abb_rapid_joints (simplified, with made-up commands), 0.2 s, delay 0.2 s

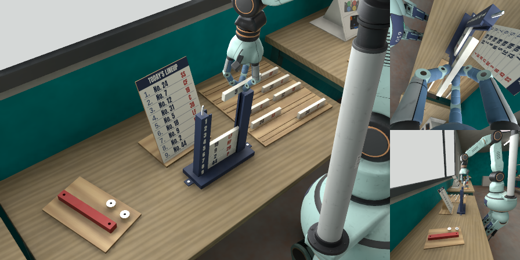R joints -15 -2 121 -2 54 15, 335 90 312, 0 0 -100, 100 3 0, 8, tips 0 -16 147, 9 6 144, -7 6 144. Torso joints 282. Base. Camera -317 796 1036, 55 -47 -69, -62 -78 3
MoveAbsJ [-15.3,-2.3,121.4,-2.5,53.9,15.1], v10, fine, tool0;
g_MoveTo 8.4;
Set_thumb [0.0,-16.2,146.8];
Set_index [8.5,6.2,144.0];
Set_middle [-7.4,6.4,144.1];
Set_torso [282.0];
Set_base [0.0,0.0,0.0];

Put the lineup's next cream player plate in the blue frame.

MoveAbsJ [-19.5,3.1,118.0,-2.6,52.0,19.3], v150, fine, tool0;
g_MoveTo 0.0;
Set_thumb [0.0,-0.2,138.8];
Set_index [9.4,-2.9,142.0];
Set_middle [-8.2,-3.7,141.9];
Set_base [-0.1,0.0,0.0];
